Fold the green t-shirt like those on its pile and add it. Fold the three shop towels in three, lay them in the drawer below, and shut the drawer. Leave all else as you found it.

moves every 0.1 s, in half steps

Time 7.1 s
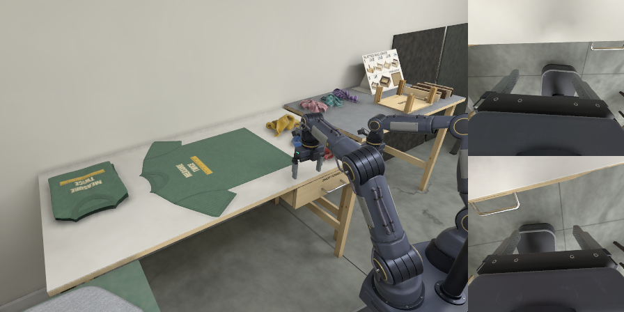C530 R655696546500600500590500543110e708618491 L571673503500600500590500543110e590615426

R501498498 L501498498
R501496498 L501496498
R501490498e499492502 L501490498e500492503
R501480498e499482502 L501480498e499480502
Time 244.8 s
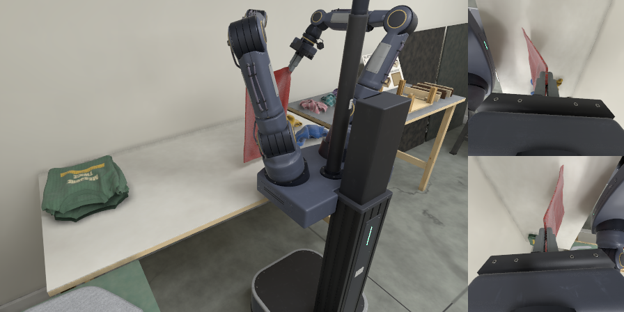C530 R560586583448585494553526419003e646534532 L515586554493596526448474581003e509533461

hold
hold
hold
hold
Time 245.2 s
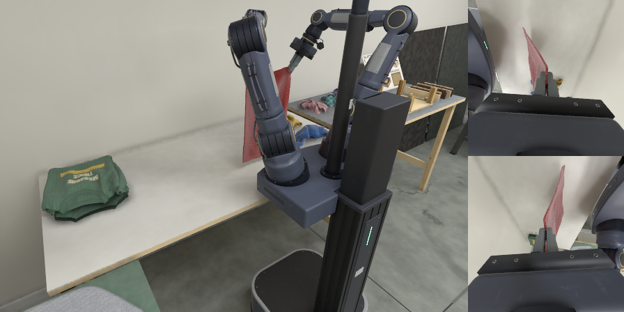C530 R560586583448585494553526419003e646534532 L515586554493596526448474581003e509533461

hold
hold
hold
hold
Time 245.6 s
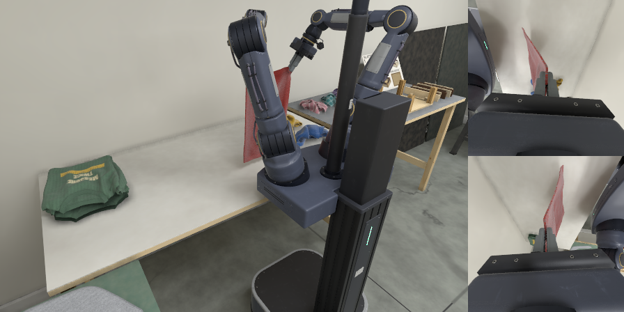C530 R560586583448585494553526419003e646534532 L515586554493596526448474581003e509533461

hold
B499500500
B493498500
B481493500
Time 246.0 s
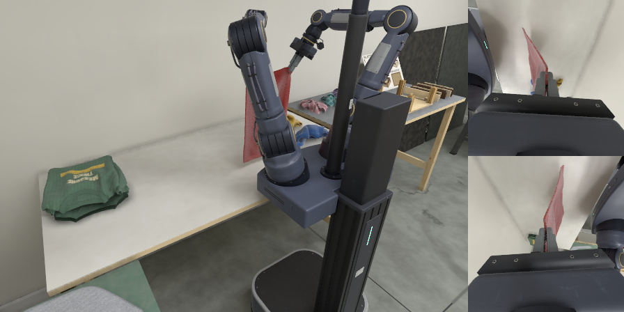C530 R561587583449586494553526419003e647534531 L516587554493596526448474581003e510533461

B467488500
B455485500
B447483500
B444482500
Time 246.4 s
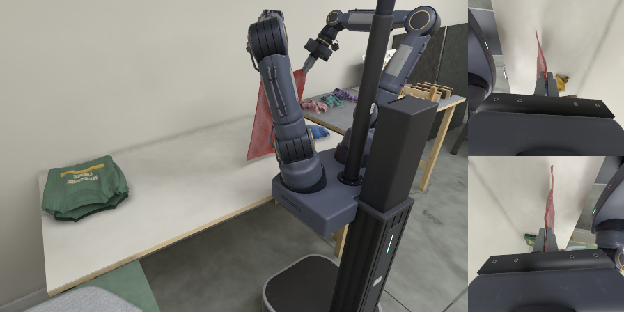C530 R576586570448585494553526419003e663534518 L531586541493596527448474581003e525533448

B446482500
B451483500
B458486500
B467489500
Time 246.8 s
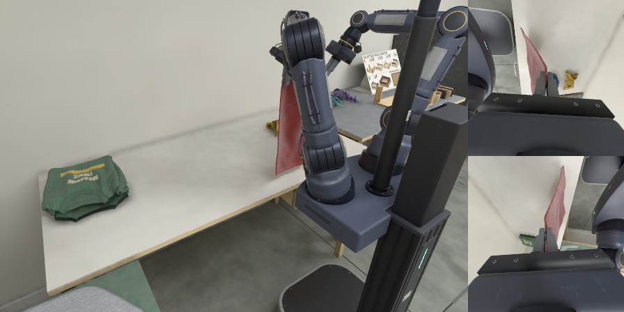C530 R595586556448585494553526419003e680534504 L550586527493596527448474581003e543533434

B481494499
hold
R494502505498502499500
hold
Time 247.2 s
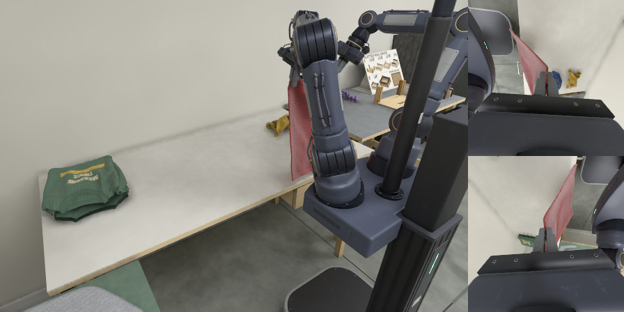C530 R598587553448585494552526419003e684534501 L553586524493596527448474581003e547533431

hold
hold
hold
hold
